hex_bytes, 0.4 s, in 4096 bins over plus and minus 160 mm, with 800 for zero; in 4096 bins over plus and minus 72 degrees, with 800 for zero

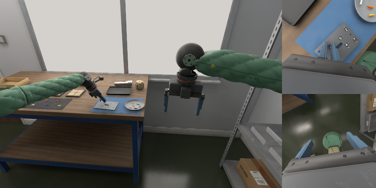R 159 321 464, 0 100 0, 98 0 -19, 110. L -267 521 883, 45 87 20, 42 0 -91, 13. Camera 552, 0 47 88, 100 0 0

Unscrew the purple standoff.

8037F48018008007FF0007F57E87FC5D7804BCBE12
